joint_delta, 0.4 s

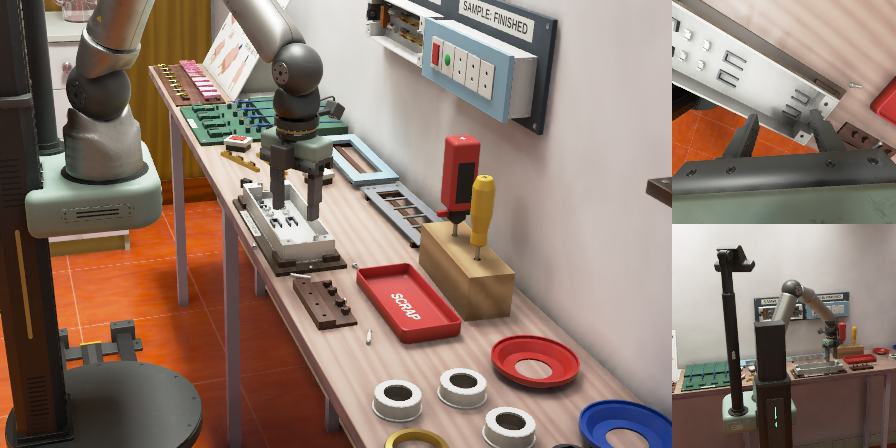R joints 53 25 -5 106 3 49 -95, 309 -408 81, 0 0 -100, 58 -82 0, 60. Torso joints 410. Base. Camera -43 -1648 619, 29 87 -40, 95 -31 3

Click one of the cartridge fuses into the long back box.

R479546433427545533740449
